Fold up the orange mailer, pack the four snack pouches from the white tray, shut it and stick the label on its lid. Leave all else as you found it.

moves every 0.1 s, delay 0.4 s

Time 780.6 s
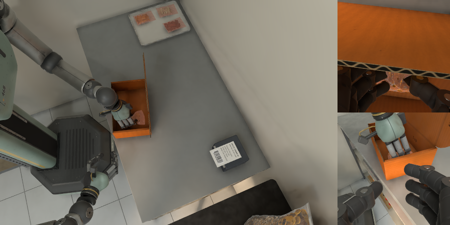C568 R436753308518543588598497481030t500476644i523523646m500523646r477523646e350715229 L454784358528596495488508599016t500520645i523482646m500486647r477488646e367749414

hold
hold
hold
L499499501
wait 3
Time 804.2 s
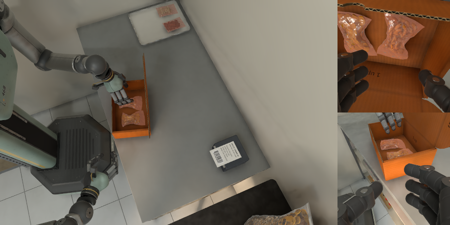C568 R436753308518543588598497481030t500476644i523523646m500523646r477523646e350715229 L450761383536593495489509599070t500544645i523457647m500456647r477457646e357751420

L503500553502494496500
L507501554501494497500
L510502554500493497500
L514501552500493498500
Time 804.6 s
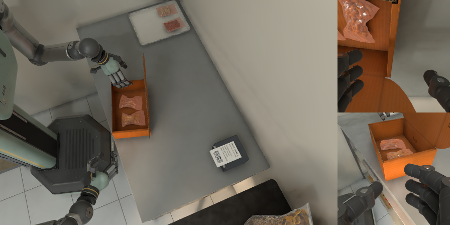C568 R436753308518543588598497481030t500476644i523523646m500523646r477523646e350715229 L449758405546589501488505599083t500551645i523451647m500450647r477450646e347752426

L519501549500493500500
L525501547499493501500
L529500546499494502500
L533499544498495503500
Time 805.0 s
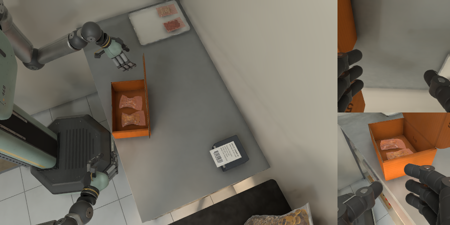C568 R436753308518543588598497481030t500476644i523523646m500523646r477523646e350715229 L451758429550587506479505598083t500551645i523450647m500450647r477450646e344752420

L535499543498495504500
L536499542498494504500
L536498543498494503500
L535498541498495503500
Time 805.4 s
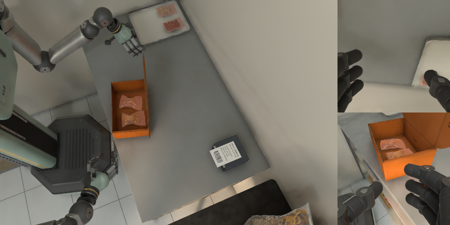C568 R436753308518543588598497481030t500476644i523523646m500523646r477523646e350715229 L461759449548587509470506595083t500551645i523450647m500450647r477450646e359751417

L536499542498495504500
L535500541498495504500
L536499542498495503500
L535499541498495503500
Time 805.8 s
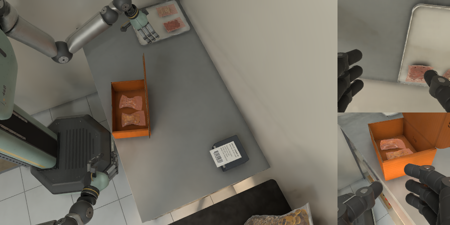C568 R436753308518543588598497481030t500476644i523523646m500523646r477523646e350715229 L477759467542590509463508592083t500551645i523450647m500450647r477450646e379744426

L533499538498496503500
L526498531498497502500
L513498516499498501500
L502499504
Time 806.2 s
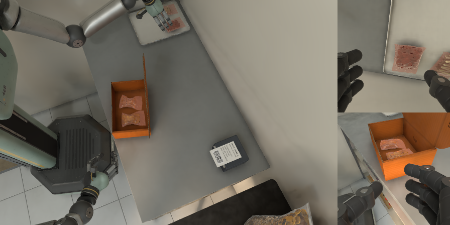C568 R436753308518543588598497481030t500476644i523523646m500523646r477523646e350715229 L493759485535593509456508589083t500551645i523450647m500450647r477450646e396730439

hold
hold
hold
hold
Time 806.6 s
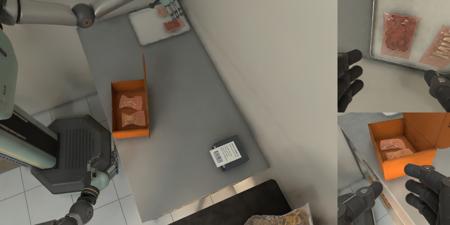C568 R437753308518544588598497481030t500476644i523523646m500523646r477523646e350715229 L504759498531595507451509587083t500551645i523450647m500450647r477450646e408713449

L499500499
hold
hold
hold
R499501501 L499501500
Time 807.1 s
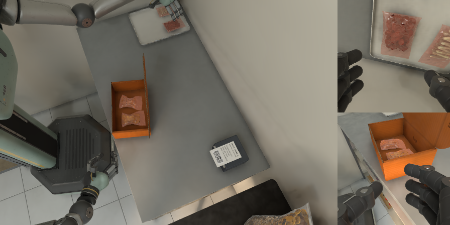C568 R436753308518543588598497481030t500476644i523523646m500523646r477523646e350715229 L504759498531595508451509587083t500551645i523450647m500450647r477450646e407714449

R499507501e502507500 L499506500e503505499
R499515500e502516500 L499514500e503514499
R499521500e502522500 L499522500e502520500
R499525500e502523501 L499525501e501521500
R499525500e502523501 L499525501e501520500
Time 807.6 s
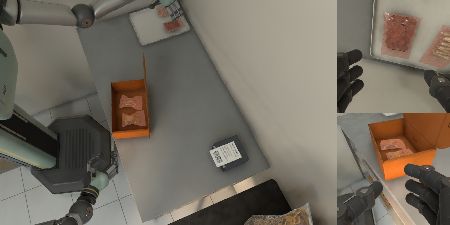C568 R436753308518544588598497481030t500476644i523523646m500523646r477523646e350715229 L504760497531595508451509587083t500551645i523450647m500450647r477450646e407714449

R499522500e502522501 L499522500e501520500
R499518500e502521500 L499518500e501520501
R499511500e502518499 L499511500e501517501
hold
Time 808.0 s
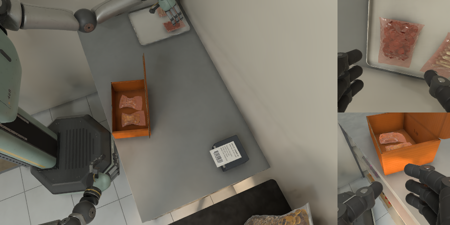C568 R436762308518544588598497481030t500476644i523523646m500523646r477523646e350723229 L504769498531595508451509587083t500551645i523450647m500450647r477450646e408722448

hold
hold
hold
hold
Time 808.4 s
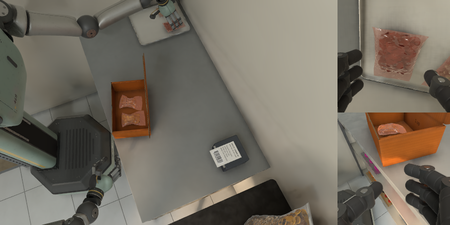C568 R436770308518543588598497481030t500476644i523523646m500523646r477523646e350732229 L504777498531595508451509587083t500551645i523450647m500450647r477450646e408731448

L500505502499504504500t500499500i500502500m500502500r500502500
L500510503498507507500t500496500i500501500
L499512503499505505500t500499500m500501500
L498513501500502502500t500498500m500501500
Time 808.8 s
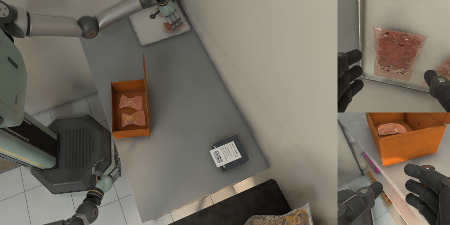C568 R436770308518544588598497481030t500476644i523523646m500523646r477523646e350732229 L504777498531595508451509587083t500551645i523450647m500450647r477450646e408731448

L498513499t500496500i500502500m500503500r500503500
L499512500t500501500i500500499m500501500r500501500
L498508500t500501500i500501500r500500501
Lr500499500
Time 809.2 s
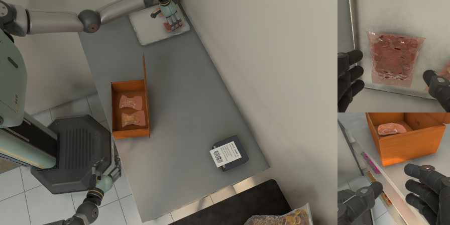C568 R436770308518544588598497481030t500476644i523523646m500523646r477523646e350732229 L504781498525597504456507590080t500549645i523451647m500451647r477452646e411725451

R499500501
Lt500501500i500502500m500502500r500502500
Lt500497500i500505500m500505500r500505500
Lt500493500i500509500m500509500r500508500
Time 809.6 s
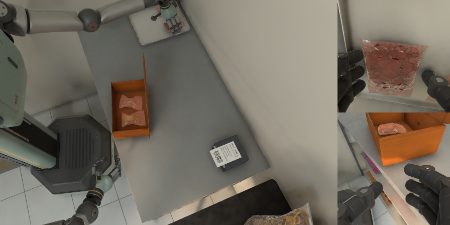C568 R436770308518543588598497481030t500476644i523523646m500523646r477523646e350732229 L504785498525597505457507590077t500548645i523452646m500453647r477453646e411724452

Lt500490500i500512500m500511500r500511500
Lt500490500i500512500m500512500r500512500
Lt500490500i500512500m500512500r500512500
Lt500490500i500512500m500512500r500512500
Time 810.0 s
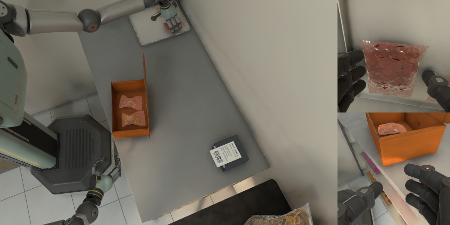C568 R436770308518543588598497481030t500476644i523523646m500523646r477523646e350732229 L504785498525597505457506590075t500548645i523453647m500455647r477455647e411725452

Lt500488500i500512500m500512500r500512500
Lt500488500i500512500m500512500r500512500
Lt500488500i500512500m500511500r500510500
Lt500487500i500512500m500506500r500506500
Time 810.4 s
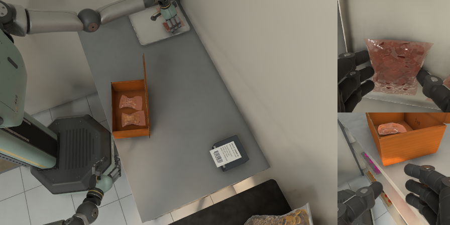C568 R436770308518543588598497481030t500476644i523523646m500523646r477523646e350732229 L504785498525597504457507590054t500539645i523462647m500467647r477468647e411724452

Lt500491499i500513499m500506499r500505499
Lt500493499i500512499
Lt500497499i500501499m500503499r500502499
Lt500494498i500501499m500504499r500503499
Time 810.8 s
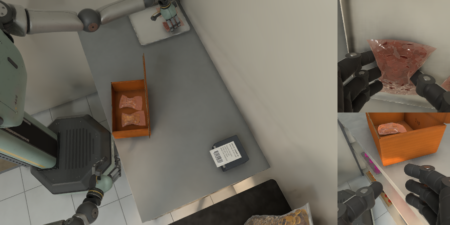C568 R436770308518543588598497481030t500476644i523523646m500523646r477523646e350732229 L504785498525597504457508590033t500529646i523470647m500478647r477479647e411724452

Lt500491497i500502499m500505498r500504499
hold
Lm500504499
hold
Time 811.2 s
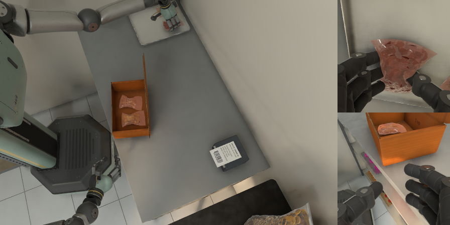C568 R436770308518543588598497481030t500476644i523523646m500523646r477523646e350732229 L504785498525597504457508590026t500524646i523475646m500480647r477482646e411724452

hold
hold
Lm500503499
hold
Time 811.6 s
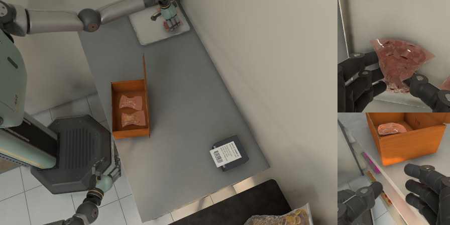C568 R436770308518543588598497481030t500476644i523523646m500523646r477523646e350732229 L504785498525597504457508590019t500519644i523474646m500482646r477484646e411724452

hold
hold
hold
hold
hold
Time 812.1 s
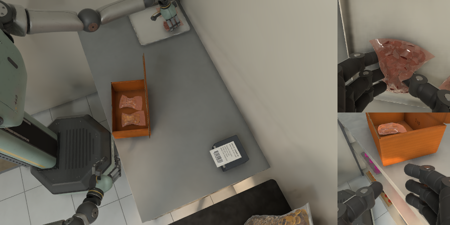C568 R436770308518543588598497481030t500476644i523523646m500523646r477523646e350732229 L504785498525597504457508590017t500518643i523474646m500483646r477484646e411724452

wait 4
L498502500
L498499500
L498494500
L498486500i500503500r500502499
L498477500t500499500i500501500m500502500r500501500
L496469499t500501500m500501500
L495465499
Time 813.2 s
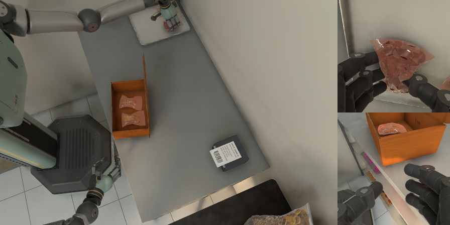C568 R436770308518543588598497481030t500476644i523523646m500523646r477523646e350732229 L504785498525597504457507590017t500518643i523475646m500483646r477484646e411725452

L497477499
L499491500t500499500
hold
hold
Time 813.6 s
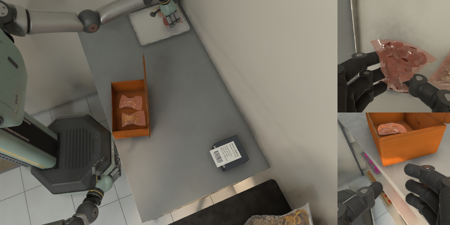C568 R436770308518544588598497481030t500476644i523523646m500523646r477523646e350732229 L503776498525597504457507590017t500518644i523476646m500483646r477485646e410726451

L498499500
R499499500
hold
hold
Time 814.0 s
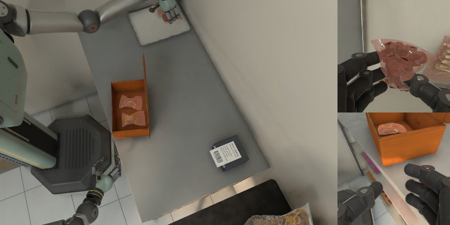C568 R436770308518543588598497481030t500476644i523523646m500523646r477523646e350732229 L503770498525597504457507590019t500520644i523476646m500483646r477485646e410725451

hold
hold
hold
hold
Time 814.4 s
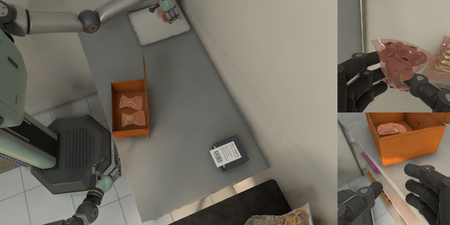C568 R436770308518543588598497481030t500476644i523523646m500523646r477523646e350732229 L503770498525597504457507590019t500519644i523476646m500483646r477485646e410726451

hold
hold
L499499500
hold
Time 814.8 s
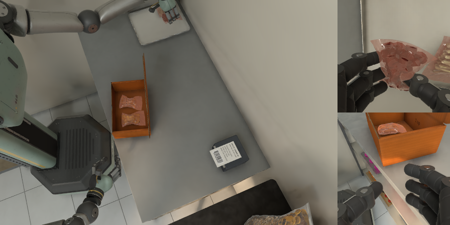C568 R436770308518543588598497481030t500476644i523523646m500523646r477523646e350732229 L503770498525597504457507590019t500519644i523477646m500483646r477485646e410726451

hold
hold
hold
hold
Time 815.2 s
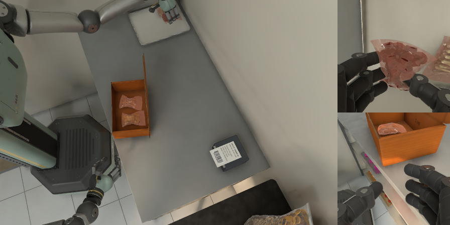C568 R436770308518544588598497481030t500476644i523523646m500523646r477523646e350732229 L503770498525597504457507590018t500519644i523477646m500483646r477485646e410726451

hold
hold
hold
hold
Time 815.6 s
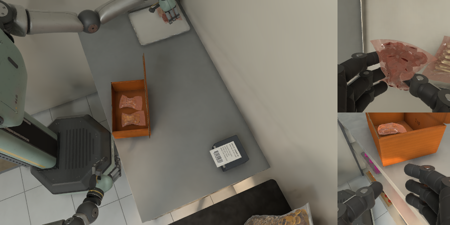C568 R436770308518544588598497481030t500476644i523523646m500523646r477523646e350732229 L503770498525597504457507590018t500519644i523477646m500483646r477485646e410726451

hold
hold
hold
hold
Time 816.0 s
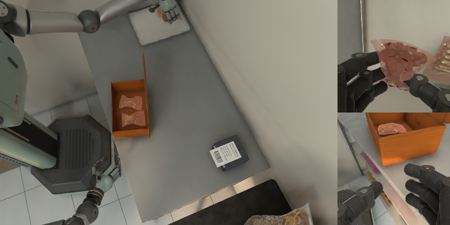C568 R436770308518543588598497481030t500476644i523523646m500523646r477523646e350732229 L503770498525597504457507590018t500519644i523477646m500483646r477485646e410726451

hold
hold
hold
hold
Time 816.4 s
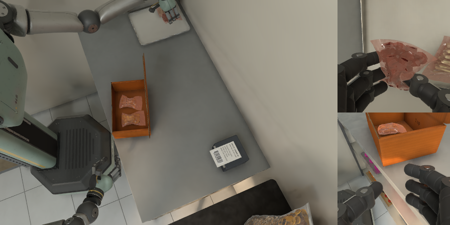C568 R436770308518543588598497481030t500476644i523523646m500523646r477523646e350732229 L503770498525597504457507590018t500519644i523477646m500483646r477485646e410726451

hold
hold
hold
hold
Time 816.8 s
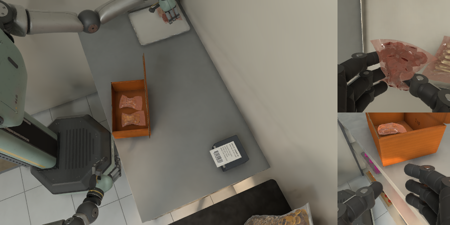C568 R436770308518543588598497481030t500476644i523523646m500523646r477523646e350732229 L503770498525597504457507590018t500519644i523477646m500483646r477485646e410726451

hold
hold
hold
hold
hold
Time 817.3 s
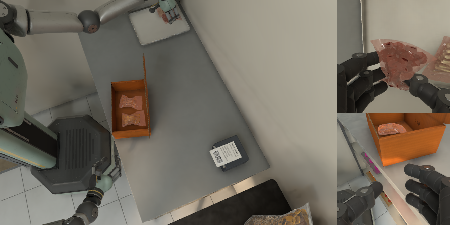C568 R436770308518543588598497481030t500476644i523523646m500523646r477523646e350732229 L503770498525597504457507590018t500519644i523477646m500483646r477485646e410726451

hold
hold
hold
hold
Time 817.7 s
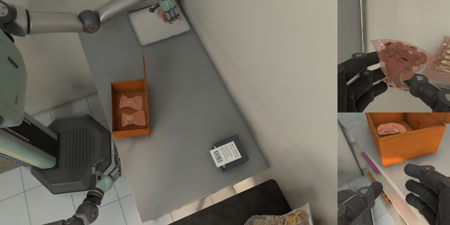C568 R436770308518543588598497481030t500476644i523523646m500523646r477523646e350732229 L503770498525597504457507590018t500519644i523477646m500483646r477485646e410726451

hold
hold
hold
hold
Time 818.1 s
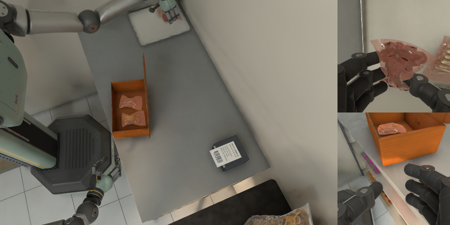C568 R436770308518543588598497481030t500476644i523523646m500523646r477523646e350732229 L503770498525597504457507590018t500519644i523477646m500483646r477485646e410726451

hold
hold
hold
hold
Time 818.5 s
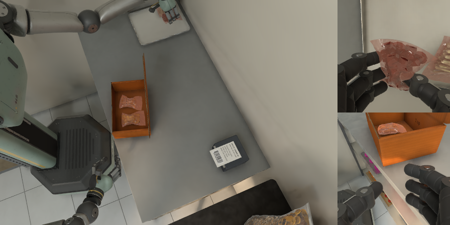C568 R436770308518543588598497481030t500476644i523523646m500523646r477523646e350732229 L503770498525597504457507590018t500519644i523476646m500483646r477485646e410726451

hold
hold
hold
hold
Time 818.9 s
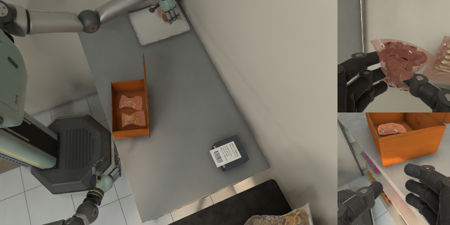C568 R436770308518543588598497481030t500476644i523523646m500523646r477523646e350732229 L503770498525597504457507590018t500519644i523476646m500483646r477485646e410726451

hold
hold
hold
hold
L487496486500501498500
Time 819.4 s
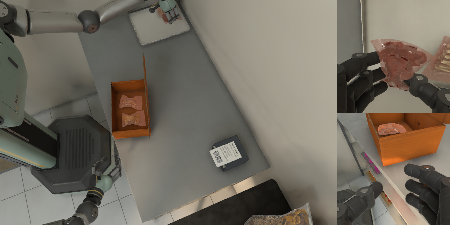C568 R436770308518543588598497481030t500476644i523523646m500523646r477523646e350732229 L503770498525597504457507590018t500519644i523477646m500483646r477485646e410726451

L474494473501503496500
L466494465502504496500
L464492463501504496500t500498500m500502500
L462493461501504496500
L462493461501504496500t500497499i500501500r500501500
L463492461501504496500t500496499i500502500m500503499r500502500e469528475
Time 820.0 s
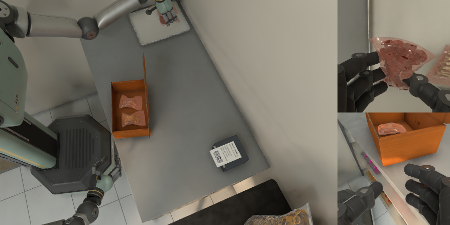C568 R436770308518544588598497481030t500476644i523523646m500523646r477523646e350732229 L498769492528596504459508591018t500519644i523476646m500483646r477485646e405735446

L462493461501504496500t500495499e467525476
L462493462501504496500m500504499e467522476
L462493461501504496500t500496499i500502500r500502500e467519475
L464493461501504496500t500496499i500503500m500504499e467516476
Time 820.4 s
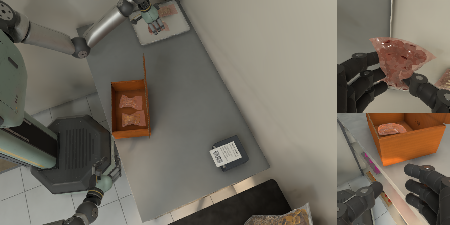C568 R436770308518543588598497481030t500476644i523523646m500523646r477523646e350732229 L483766476534594505465508593018t500519644i523477646m500483647r477485646e393752434

L465493460500505496500e466514477
L468493459500505496500
L473494458500505497500
L478495455499505499500t500499500i500501500m500502500
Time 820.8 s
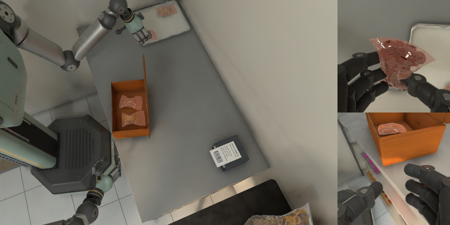C568 R436770308518543588598497481030t500476644i523523646m500523646r477523646e350732229 L467763459541591505470508595014t500516644i523477646m500484646r477487646e378762423

L484496454499506500500
L489496451498506500500t500500501
L493497450498506501500
L496497449498506502500
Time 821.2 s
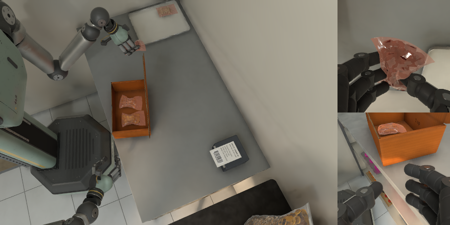C568 R436770308518543588598497481030t500476644i523523646m500523646r477523646e350732229 L454760441547588503477508597013t500516644i523479646m500485646r477488646e364767414

L498499449498505502500t500499500
L500500448498503502500
L501501448499502503500
L503501449499501504500
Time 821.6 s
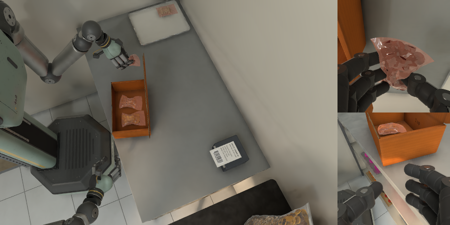C568 R436770308518543588598497481030t500476644i523523646m500523646r477523646e350732229 L449758420546589498486510598014t500517645i523479646m500485647r477488646e357768411

L504502449498501504500
L505503448498501504500t500499500
L504503449499500503500
L504504452499500503500
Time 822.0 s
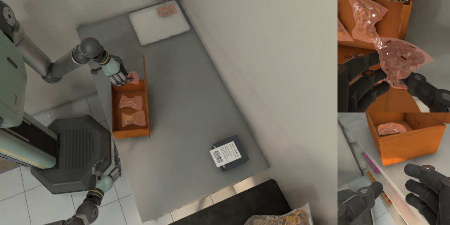C568 R436770308518543588598497481030t500476644i523523646m500523646r477523646e350732229 L449758397543590495490511599014t500517645i523479646m500485647r477488646e360768412

L504508456499500504500
L503518466500500504500e514495497
L501532480501501505500e505499506
L500537493501501504500e496502506
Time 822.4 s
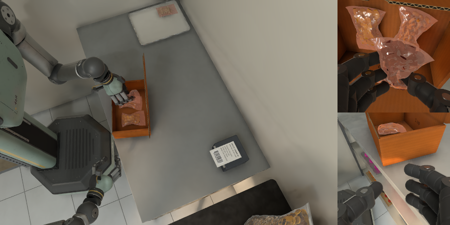C568 R436770308518543588598497481030t500476644i523523646m500523646r477523646e350732229 L452760374538592493490511599014t500517645i523479646m500485647r477488646e369765409

L499534499501500503500
L499526501
L499518501
L499511501
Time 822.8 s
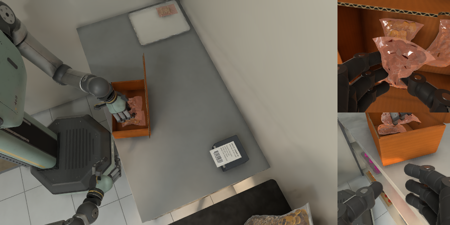C568 R436770308518543588598497481030t500476644i523523646m500523646r477523646e350732229 L453768359531595494489509599014t500518645i523479646m500485647r477488646e375763407

hold
L499502501
hold
hold
